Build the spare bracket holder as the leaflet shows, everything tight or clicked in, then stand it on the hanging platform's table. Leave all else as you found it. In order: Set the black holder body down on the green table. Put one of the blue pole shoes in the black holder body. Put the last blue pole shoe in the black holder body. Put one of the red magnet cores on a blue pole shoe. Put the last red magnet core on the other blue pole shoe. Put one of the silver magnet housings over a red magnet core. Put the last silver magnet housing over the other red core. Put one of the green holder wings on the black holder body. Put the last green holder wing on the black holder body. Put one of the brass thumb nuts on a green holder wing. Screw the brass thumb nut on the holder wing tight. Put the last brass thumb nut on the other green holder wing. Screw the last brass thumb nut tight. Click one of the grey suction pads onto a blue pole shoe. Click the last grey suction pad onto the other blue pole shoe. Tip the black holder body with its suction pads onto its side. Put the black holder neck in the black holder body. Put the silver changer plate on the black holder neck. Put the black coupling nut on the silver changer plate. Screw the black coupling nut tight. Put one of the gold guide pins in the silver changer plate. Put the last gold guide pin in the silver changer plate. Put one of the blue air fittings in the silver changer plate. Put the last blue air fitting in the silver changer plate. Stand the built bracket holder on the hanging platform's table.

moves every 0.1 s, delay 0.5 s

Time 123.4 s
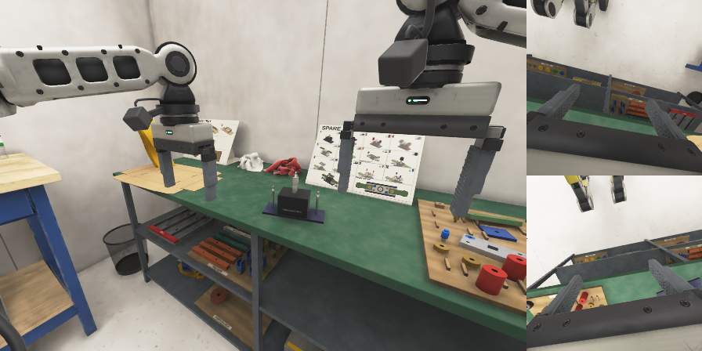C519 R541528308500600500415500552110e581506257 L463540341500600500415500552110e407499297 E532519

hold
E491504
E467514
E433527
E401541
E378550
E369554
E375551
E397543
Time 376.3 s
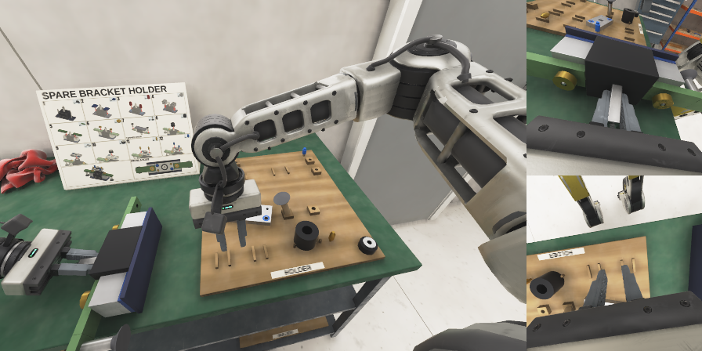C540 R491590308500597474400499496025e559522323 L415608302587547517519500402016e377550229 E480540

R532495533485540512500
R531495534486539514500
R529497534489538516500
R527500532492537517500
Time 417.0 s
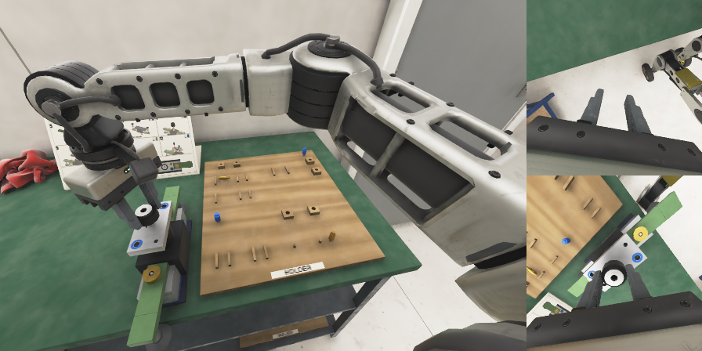C540 R446575309500600500468500405039e518519315 L376573249500600499595499469036e380540181 E480540

R500505500
R500504500
R500504500
R500503500
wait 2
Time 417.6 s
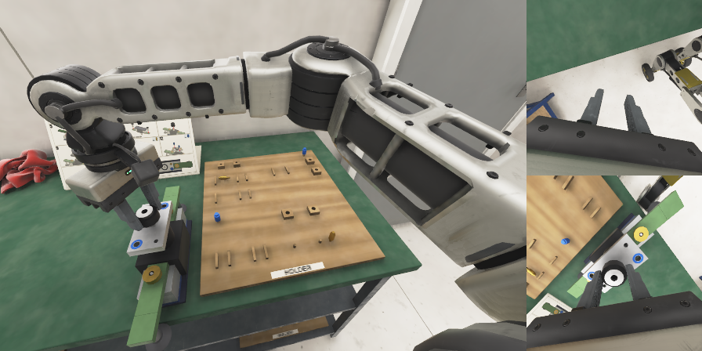C540 R446577309500600500468500405039e517520315 L376573249500600499595499469036e380540181 E480540

R500501500500522500500
R500501500500544500500
R500501500500551500500
R500501500500551500500
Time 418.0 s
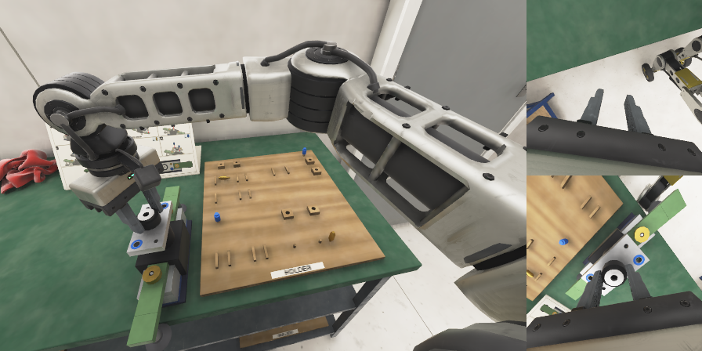C540 R446578309500600500468500405039e517521315 L376573249500600499595499469036e380540181 E480540

R500501500501552500500
R500501500501552500500
R500501500500552500500e499492498
R500501500500552500500
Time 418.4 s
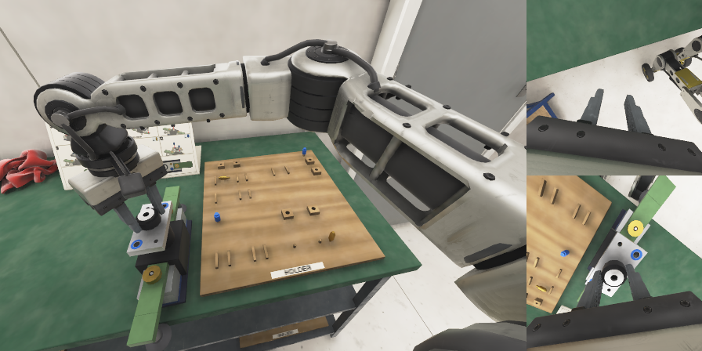C540 R446578309500600500431500427039e518520315 L376573249500600499595499469036e380540181 E480540

R499501500500552500500
R499501500500552500500
R499501500500552500500
R499501500500552500500
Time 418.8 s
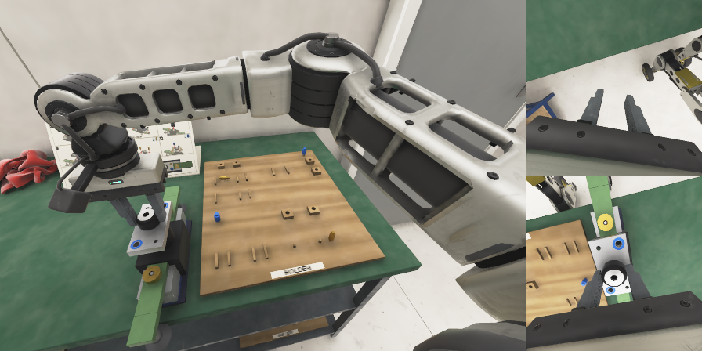C540 R446578309500600500400500497039e518517315 L376573249500600499595499469036e380540181 E480540

R499501500500552500500
R499501500500552500500
R499501500500552500500e498491496
R499501501500552500500
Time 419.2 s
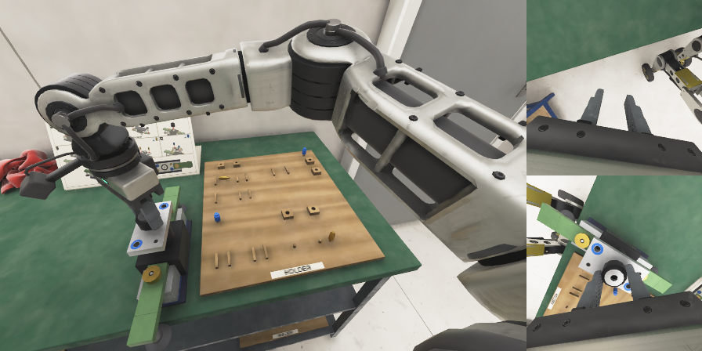C540 R446578309500600500435500576039e517515314 L376573249500600499595499469036e380540181 E480540

R499501501500552500500
R499501501500552500500
R499501501500552500500
R499501501500552500500
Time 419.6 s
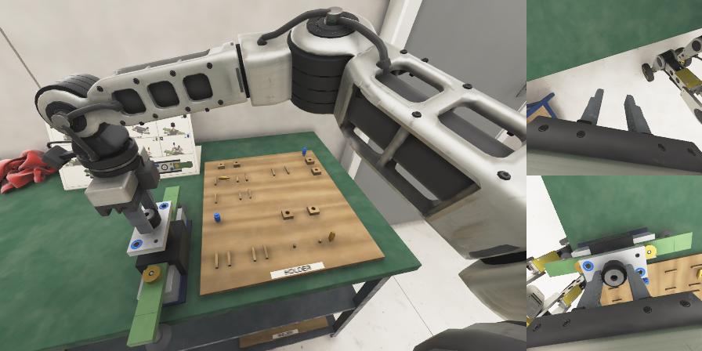C540 R446578309500600500509500600039e517512313 L376573249500600499595499469036e380540181 E480540

R499501501500552500500
R499501501500552500500e496488493
R499501501500552500500
R499501501500552500500
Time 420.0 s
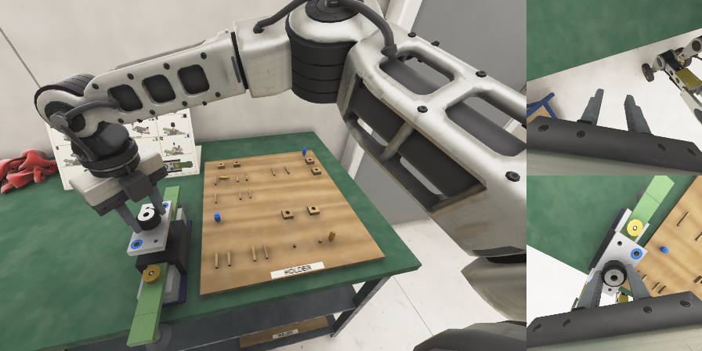C540 R446578308500600500577500564039e516508311 L376573249500600499595499469036e380540181 E480540

R499501501500552500500
R500501501500552500500
R500501501500552500500
R500501501500548500500
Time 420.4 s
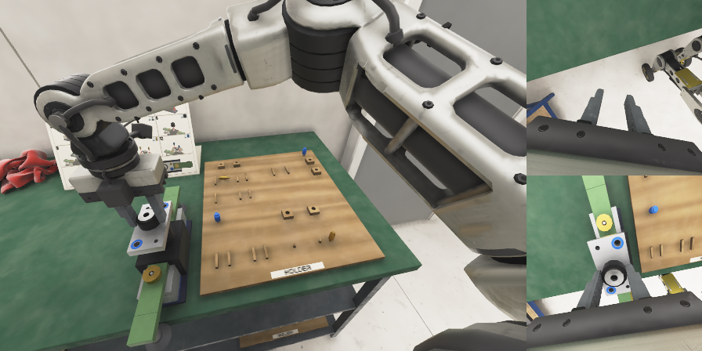C540 R446578308500600500600500500039e515504309 L376573249500600499595499469036e380540181 E480540

R500501501500530500500
hold
hold
R500501501500500499500
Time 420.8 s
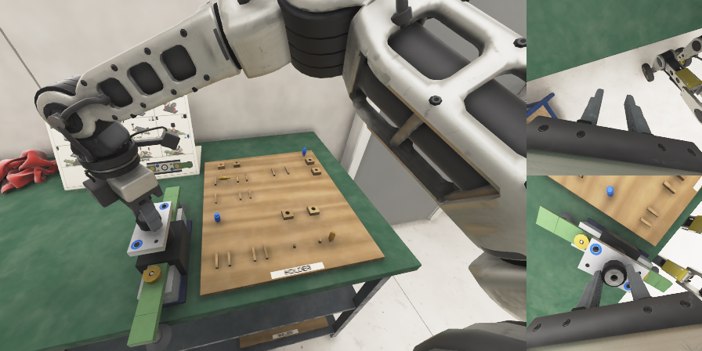C540 R446578308500600500562500422039e514499305 L376573249500600499595499469036e380540181 E480540

hold
R500501501500500500500
hold
hold
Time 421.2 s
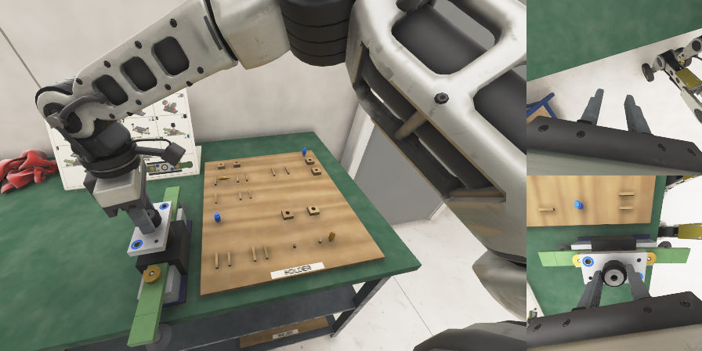C540 R446578308500600500539500408039e513498304 L376573249500600499595499469036e380540181 E480540

R500500500500500500500
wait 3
R500500500500500500514
R500500500500500500510
R500500500500498500500
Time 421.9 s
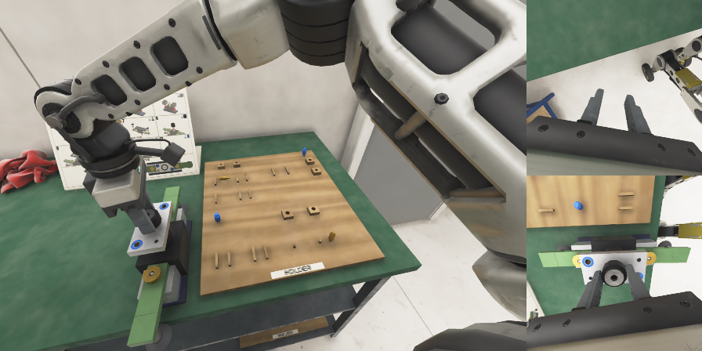C540 R446578308500600500539500408039e513498304 L376573249500600499595499469036e380540181 E480540

R500500500500481500500
R500500501500460500500
R500500501500450500500
R500500500500448500500
R500500500500447500500
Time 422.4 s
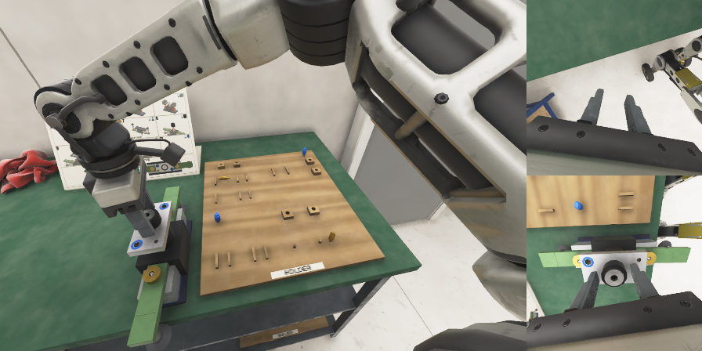C540 R446578308500600500539500408049e513498304 L376573249500600499595499469036e380540181 E480540

R500500500500447500500
R500500500500447500500
R500500500500448500500
R500500500500448500500
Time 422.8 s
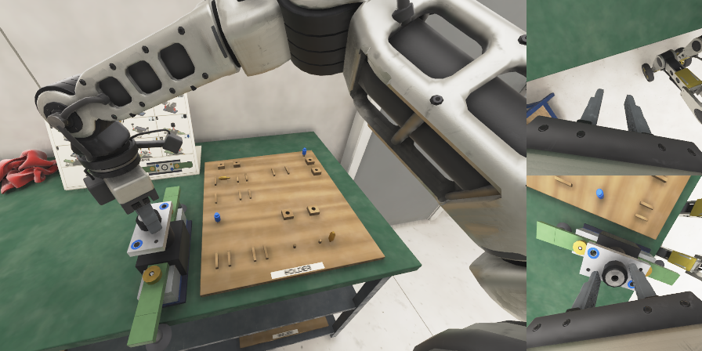C540 R446578309500600500589500454049e515502307 L376573249500600499595499469036e380540181 E480540

R500500500500447500500
R500500500500447500500
R500501500500448500500
R500500500500448500500
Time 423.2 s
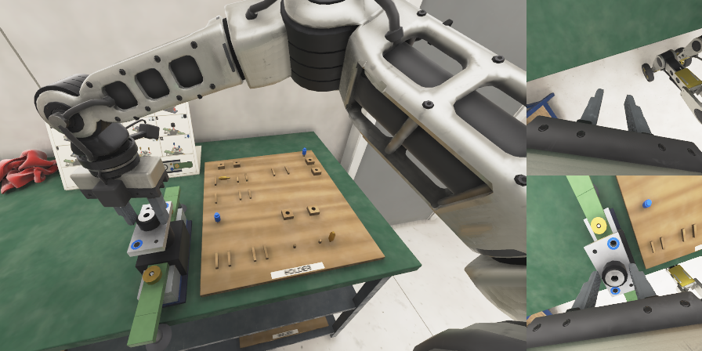C540 R446578309500600500597500523049e516507310 L376573249500600499595499469036e380540181 E480540

R500500500500447500500e501505502
R500500500500447500500
R500500500499447500500
R500500500499447500500
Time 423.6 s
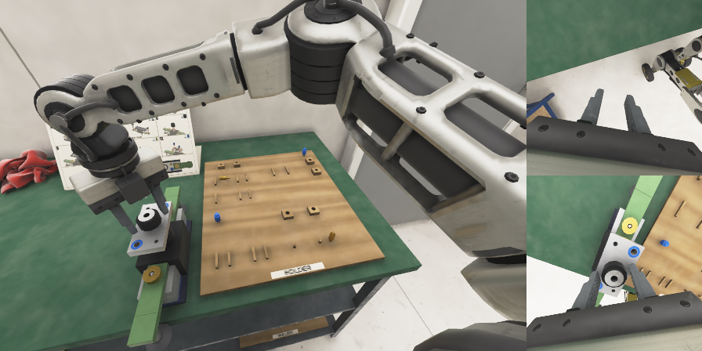C540 R446578309500600500542500591049e517511312 L376573249500600499595499469036e380540181 E480540

R500500500500448500500
R500501500500448500500
R500500500500447500500
R500500500500447500500
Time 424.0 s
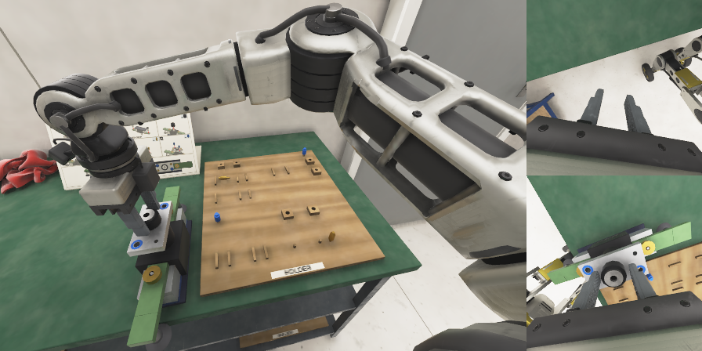C540 R446578309500600500463500593049e517514314 L376573249500600499595499469036e380540181 E480540

R500500499500447500500
R500500500500448500500e501503501
R500500500500448500500
R500500500500447500500
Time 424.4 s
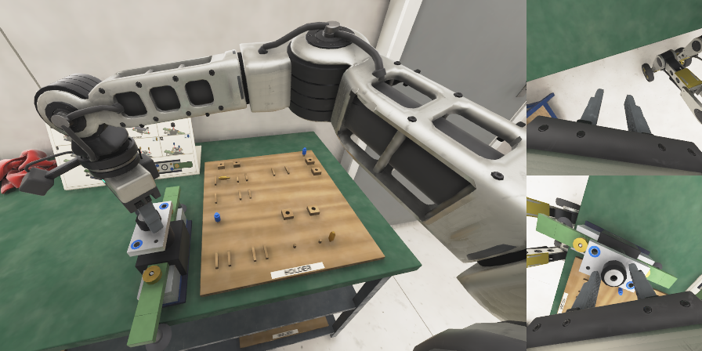C540 R446578309500600500408500538049e517517315 L376573249500600499595499469036e380540181 E480540

R500501500500449500500
R500500501500466500500
R500500500500486500500
R500500500
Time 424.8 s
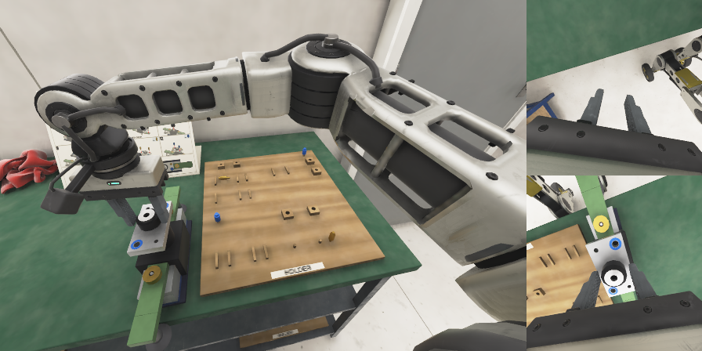C540 R446578309500600500408500460049e518519315 L376573249500600499595499469036e380540181 E480540

hold
R500500500500501500483
hold
hold
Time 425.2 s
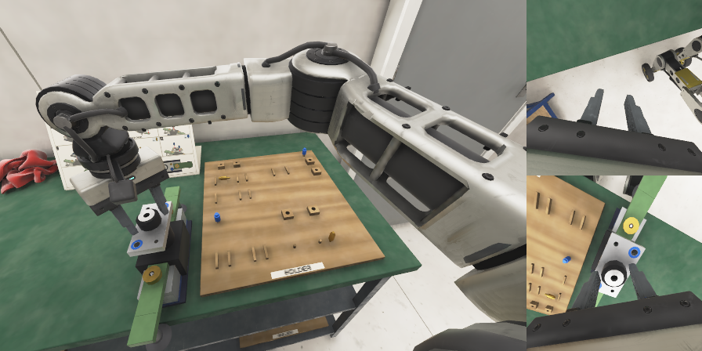C540 R446578309500600500440500420049e518521315 L376573249500600499595499469036e380540181 E480540

hold
R500500500500501500500
R500500500500518500500
R500500500500540500500
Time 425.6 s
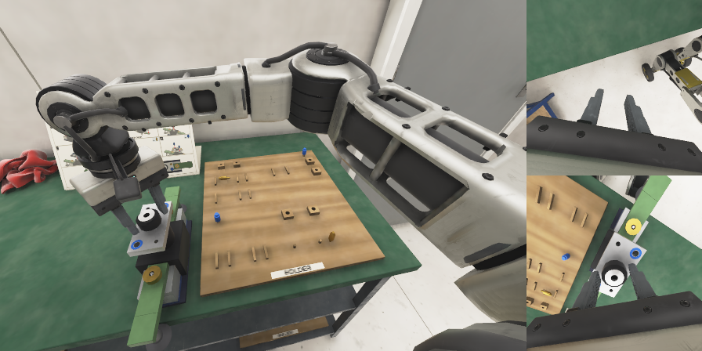C540 R446578309500600500440500420039e518521315 L376573249500600499595499469036e380540181 E480540

R500500500500550500500
R500500500500552500500e499492498
R500500500500553500500
R500500500500553500500
R500500500500553500500
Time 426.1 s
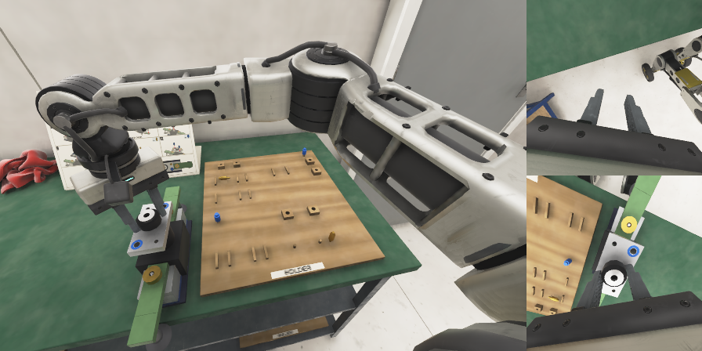C540 R446578309500600500414500449039e518520315 L376573249500600499595499469036e380540181 E480540

R499500500500553500500
R499500500500553500500
R499500500500552500500
R499500500500552500500e499491497
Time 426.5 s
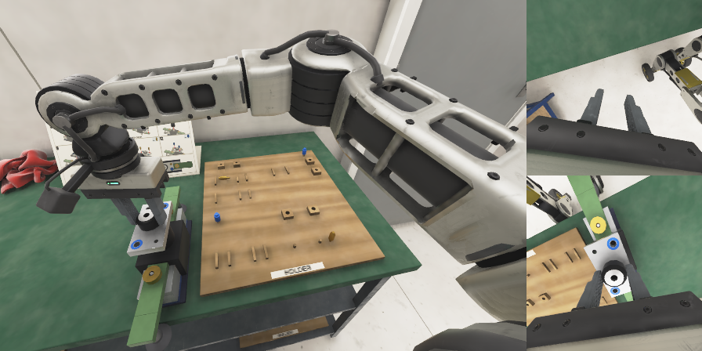C540 R446578309500600500401500517039e518518315 L376573249500600499595499469036e380540181 E480540

R499500500500553500500
R499500500500553500500
R499500501500553500500
R499500501500553500500
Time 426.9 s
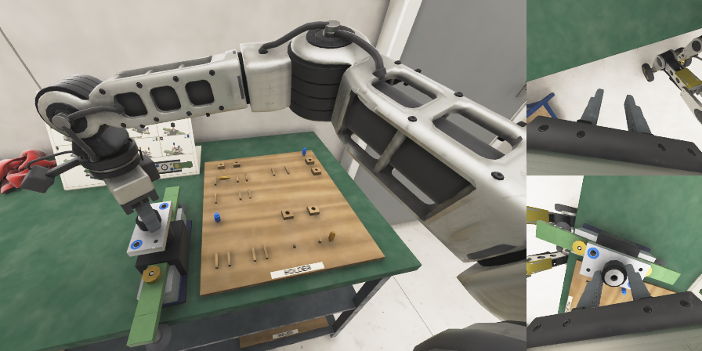C540 R446578309500600500452500588039e517515314 L376573249500600499595499469036e380540181 E480540

R499500501500553500500
R499500501500553500500
R499500501500553500500e498488494
R499500501500553500500
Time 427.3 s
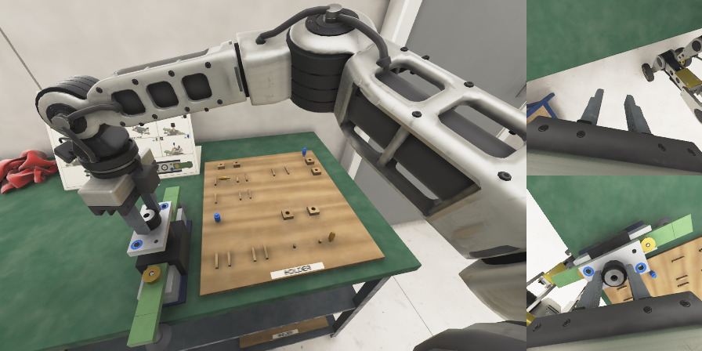C540 R446579309500600500521500598039e517512313 L376573249500600499595499469036e380540181 E480540

R499500501500553500500
R499500501500553500500
R499500501501553500500
R499500501501553500500
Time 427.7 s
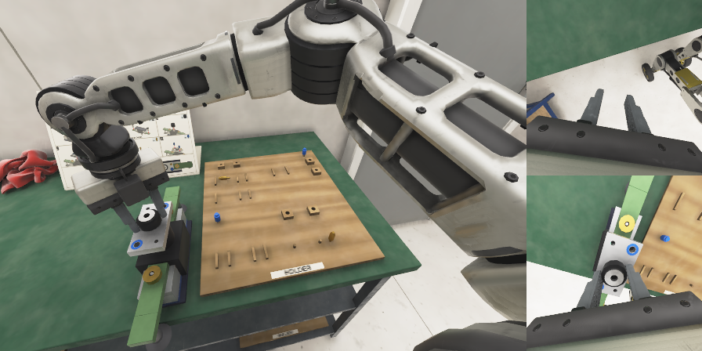C540 R446579308500600500585500553039e516508311 L376573249500600499595499469036e380540181 E480540

R500500501500552500500
R500500501500552500500
R500500501500551500500
R500500501500535500500
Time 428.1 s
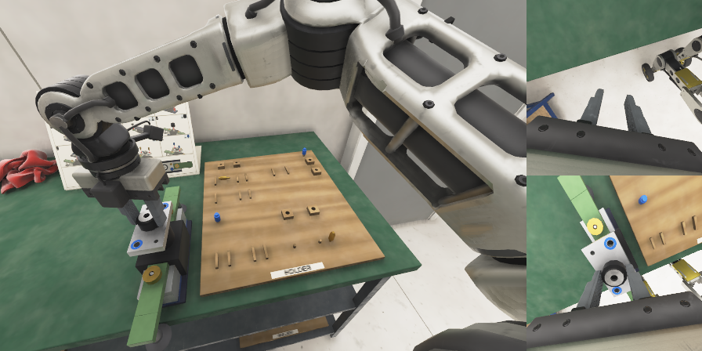C540 R446579308500600500597500475039e515504308 L376573249500600499595499469036e380540181 E480540

R500500501500514499500
hold
R500500501500500500500
hold
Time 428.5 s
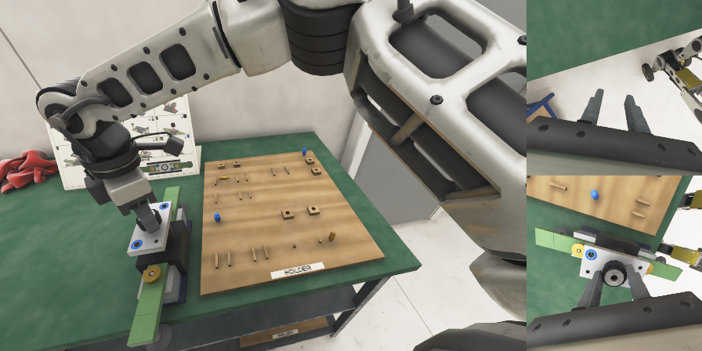C540 R446579308500600500544500410039e514499305 L376573249500600499595499469036e380540181 E480540

R500500501500500500514
R500500501500500500510
hold
hold
R500500499500498500500
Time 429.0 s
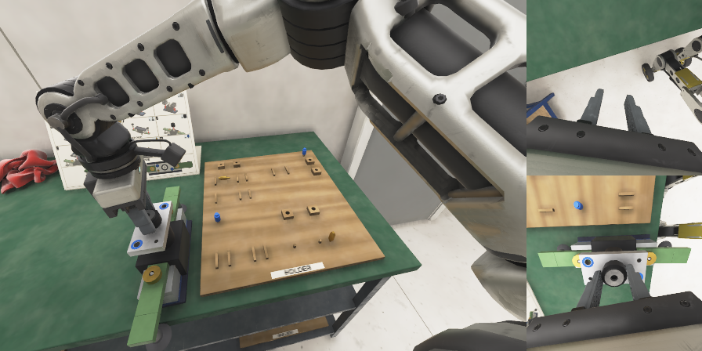C540 R446579308500600500539500408039e513499305 L376573249500600499595499469036e380540181 E480540

R500500500500481500500
R500500500500460500500
R500500500500450500500
R500500500500448500500
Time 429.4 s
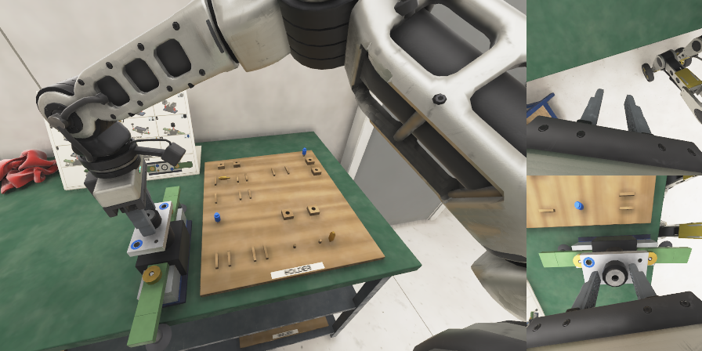C540 R446579309500600500539500408049e514499305 L376573249500600499595499469036e380540181 E480540

R500501500500448500500
R500501500500447500500
R500500500500447500500
R500500500500448500500
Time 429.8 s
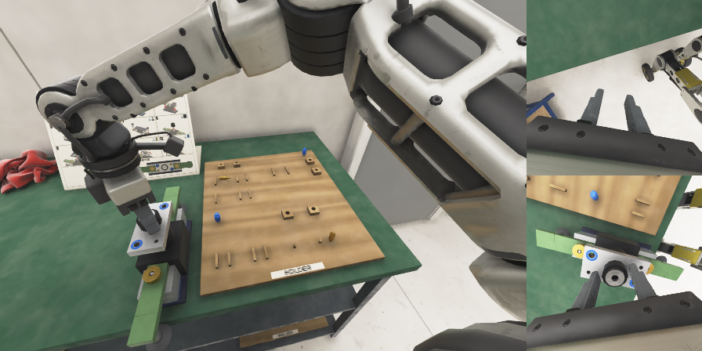C540 R446579309500600500578500438049e515502307 L376573249500600499595499469036e380540181 E480540

R500500500500448500500
R500500500500447500500
R500500500500447500500e501504502
R500500500500447500500
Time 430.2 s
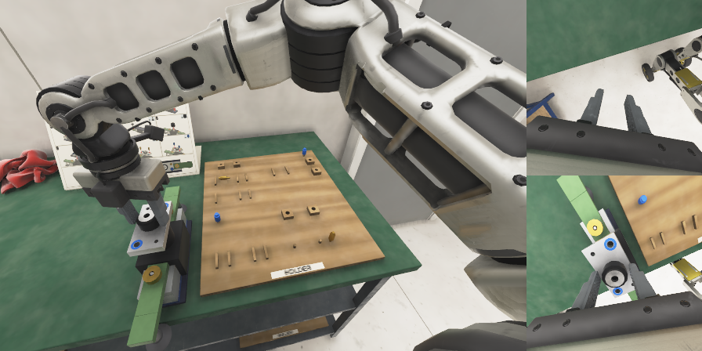C540 R446579309500600500597500523049e516507310 L376573249500600499595499469036e380540181 E480540

R500500499500447500500
R500500500500448501500
R500500500500448500500
R500500500500447500500
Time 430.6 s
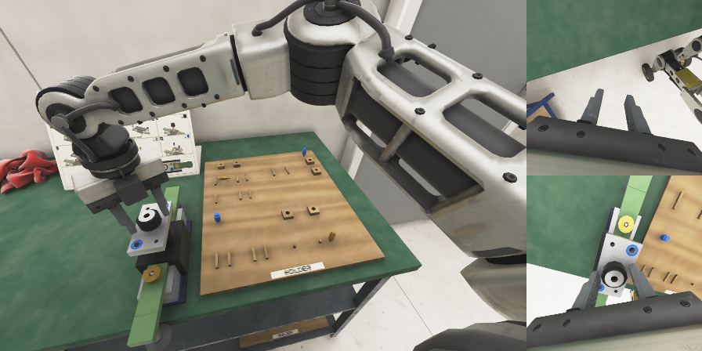C540 R446579309501600500551500586049e516510312 L376573249500600499595499469036e380540181 E480540

R500500500500447500500
R500500500500448500500
R500501500500448500500
R500500500500447500500
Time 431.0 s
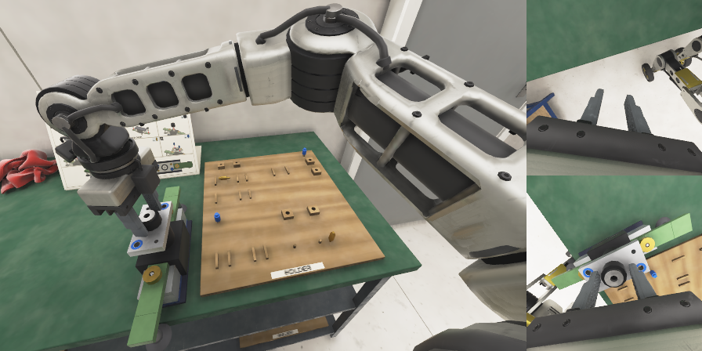C540 R446579309500600500473500596049e517514313 L376573249500600499595499469036e380540181 E480540

R500500500500447500500
R500500500500447500500
R500500500500448500500
R500500500500448500500
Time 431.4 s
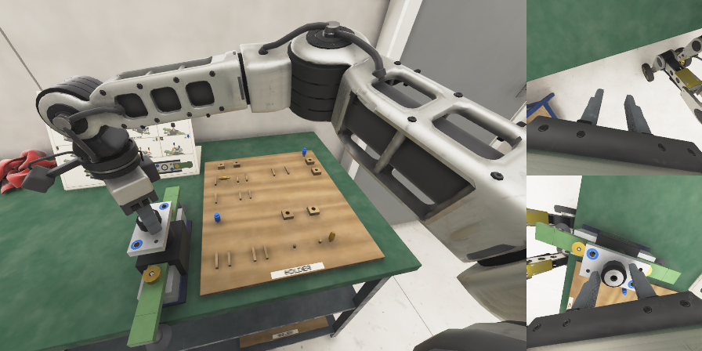C540 R446579309500600500412500548049e518517315 L376573249500600499595499469036e380540181 E480540

R500500500500447500500
R500500500500449499500e499500499
R500500500500466500500
R500500500500486500500
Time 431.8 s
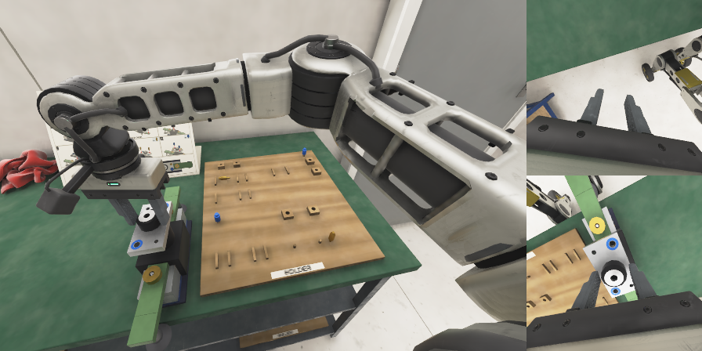C540 R446579309499600500405499470049e518520315 L376573249500600499595499469036e380540181 E480540

hold
hold
R499500500500501500483
hold
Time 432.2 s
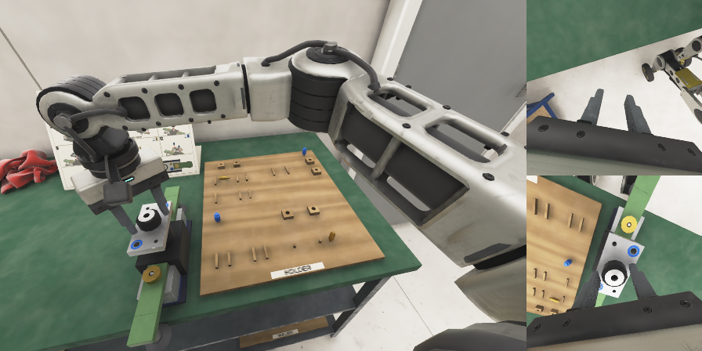C540 R446578309500600500439500420049e518520315 L376573249500600499595499469036e380540181 E480540

hold
hold
R500500500500501500500
R500500500500518500492
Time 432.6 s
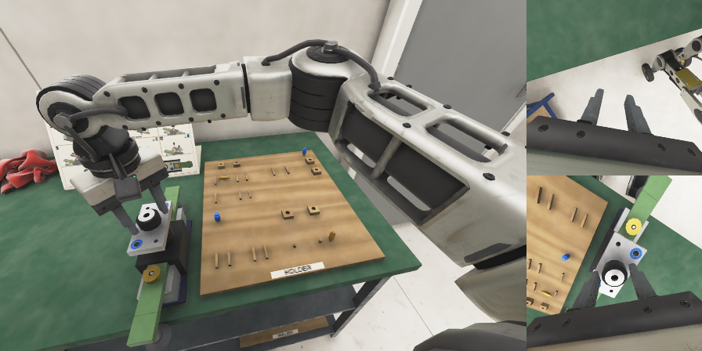C540 R446578309500600500440500420044e518520315 L376573249500600499595499469036e380540181 E480540

R500500500500539500500
R500500500500550500500
R500500500500553500500
R500500500500553500500
R500500500500553500500
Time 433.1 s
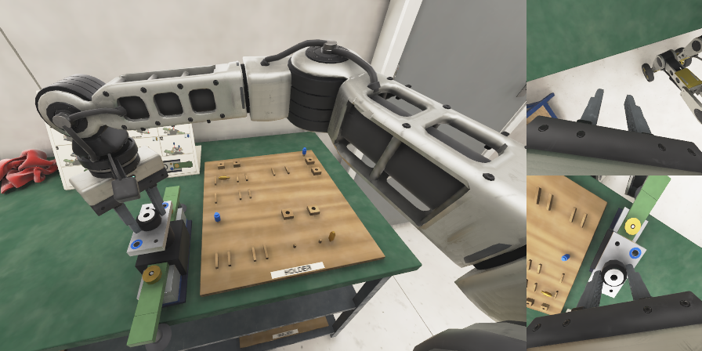C540 R446578309500600500425500434039e517520315 L376573249500600499595499469036e380540181 E480540

R500500499500553500500
R499500500500553500500
R499500500500552500500
R499500500500552500500e498491497
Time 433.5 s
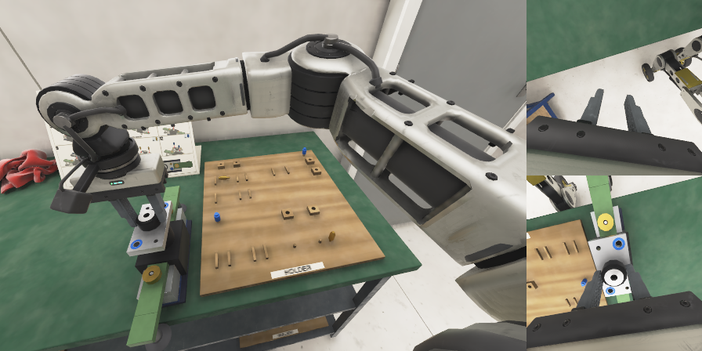C540 R446579309500600500400500497039e518519315 L376573249500600499595499469036e380540181 E480540

R499500500500553500500
R499500500500553500500
R498500500500553500500
R498500500500553500500
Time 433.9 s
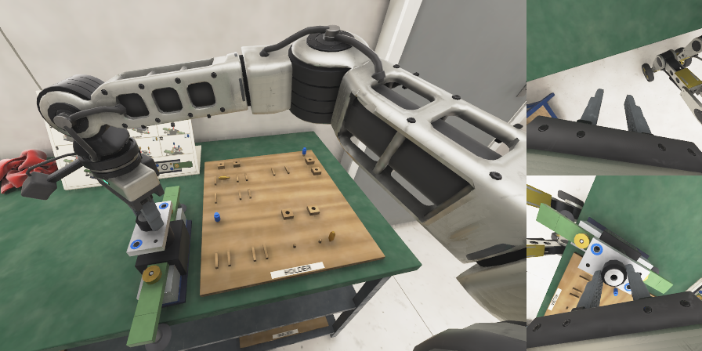C540 R446579309500600500429500570039e517516314 L376573249500600499595499469036e379540181 E480540

R498500501500553500500
R498500501500553500500
R498500501500553500500
R498500501500553500500
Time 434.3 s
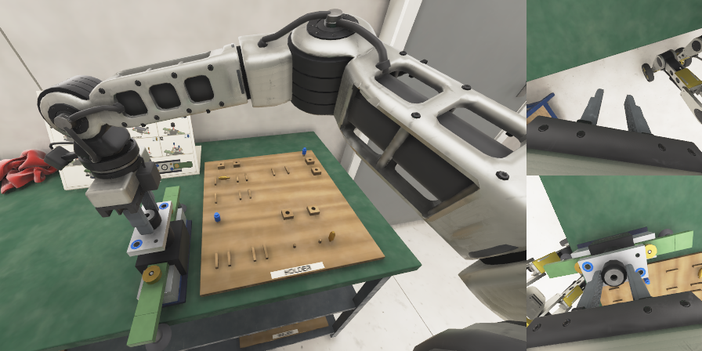C540 R446579309500600500501500600039e517513313 L376573249500600499595499469036e379540181 E480540

R499500502500553500500e498488494
R499500502501553500500
R499500502501553500500
R499500502501553500500
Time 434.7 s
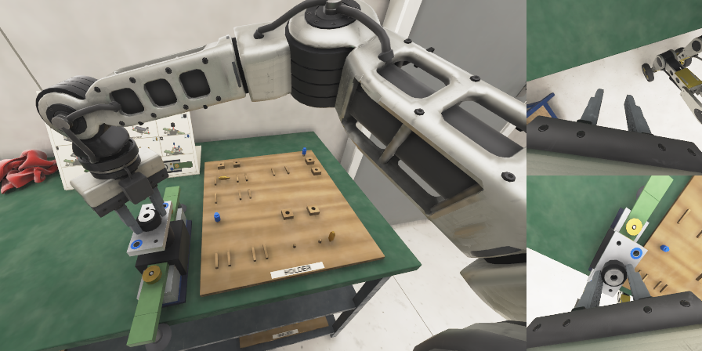C540 R446579308500600500579500561039e516510312 L376573249500600499595499469036e379540181 E480540

R499500502501553500500
R500500502500553500500
R500500502500553500500
R500500502501552499500
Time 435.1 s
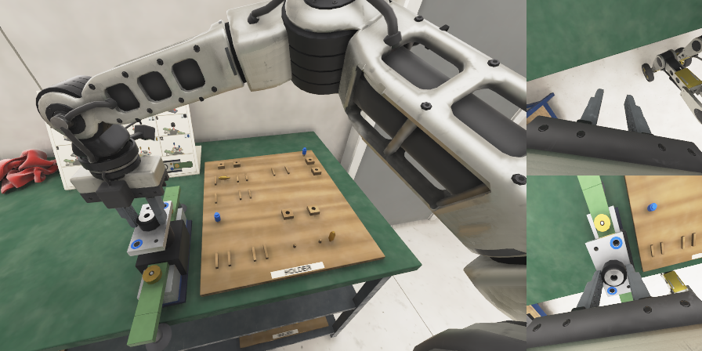C540 R446579308500600499600500495039e516505310 L376573249500600499595499469036e380540181 E480540

R500500501500535499500
R500500501500513500500
hold
R501500501500500500500
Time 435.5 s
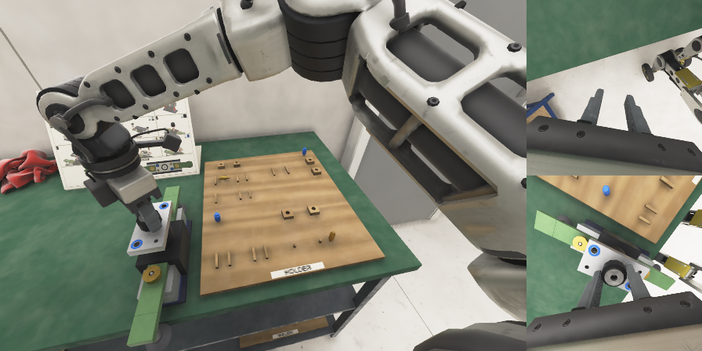C540 R446579308500600499565500424039e514501307 L376573249500600499595499469036e380540181 E480540

R501500501500500500514
R501500501500500500510
R500500500500499500500
R499500500500482500500
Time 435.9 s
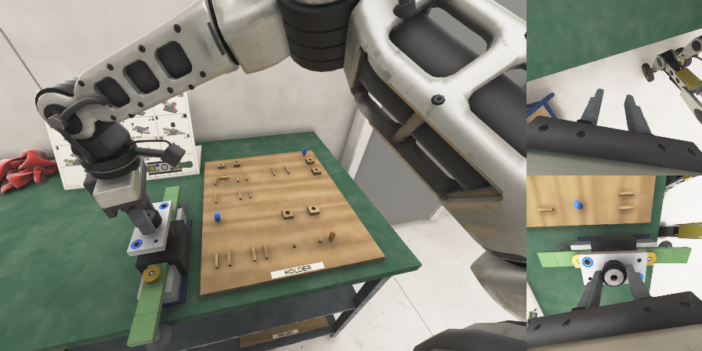C540 R446579308500600500539500408039e514499305 L376573249500600499595499469036e380540181 E480540

R499500500500460500500
R500500500500450500500
R500500500500448500500
R501500500500447500500
